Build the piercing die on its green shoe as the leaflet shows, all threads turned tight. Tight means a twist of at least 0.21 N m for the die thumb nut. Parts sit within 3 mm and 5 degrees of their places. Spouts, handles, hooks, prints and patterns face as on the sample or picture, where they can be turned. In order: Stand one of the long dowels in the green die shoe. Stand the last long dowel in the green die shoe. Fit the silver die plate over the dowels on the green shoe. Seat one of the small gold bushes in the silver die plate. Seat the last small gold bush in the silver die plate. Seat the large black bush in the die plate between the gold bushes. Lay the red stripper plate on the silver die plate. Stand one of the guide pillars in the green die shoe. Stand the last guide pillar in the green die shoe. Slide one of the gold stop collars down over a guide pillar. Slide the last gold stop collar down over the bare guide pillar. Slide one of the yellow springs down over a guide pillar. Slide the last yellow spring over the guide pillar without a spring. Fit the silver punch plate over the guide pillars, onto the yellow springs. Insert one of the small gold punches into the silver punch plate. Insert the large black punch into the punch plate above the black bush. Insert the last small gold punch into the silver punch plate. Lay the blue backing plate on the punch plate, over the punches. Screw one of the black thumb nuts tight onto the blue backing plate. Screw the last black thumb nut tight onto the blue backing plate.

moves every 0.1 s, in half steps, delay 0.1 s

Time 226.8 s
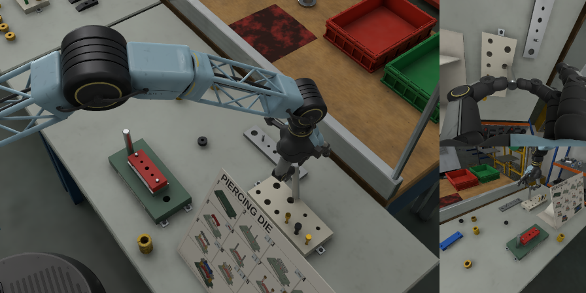C554 R550777439505600506570492571014t500479657i530595676m500516660r470594676e447656408

R500490502
hold
hold
hold
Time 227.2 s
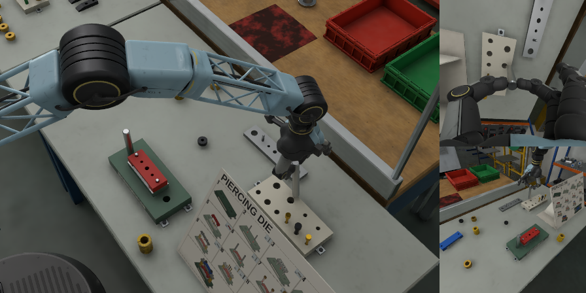C554 R550775439505600506570492571014t500479657i530595676m500516660r470594676e446656408

hold
hold
R498496500
hold
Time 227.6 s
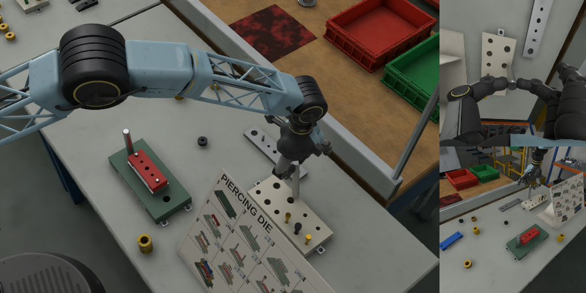C554 R550775439505600506570492571014t500479657i530595676m500516660r470594676e446656408

hold
R500496500
hold
hold
hold
